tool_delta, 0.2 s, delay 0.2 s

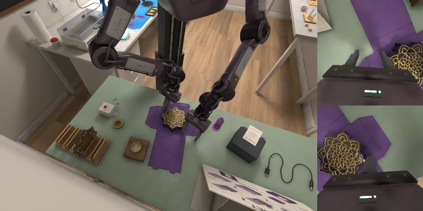R 30 733 499, -29 91 -31, -74 0 68, 0. L 152 733 332, -28 91 -31, -74 1 67, 66. Base. Camera 757, -1 82 57, 100 1 0

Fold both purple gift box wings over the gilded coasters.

R520519476507493481500 L500491467503494484500 B500500500
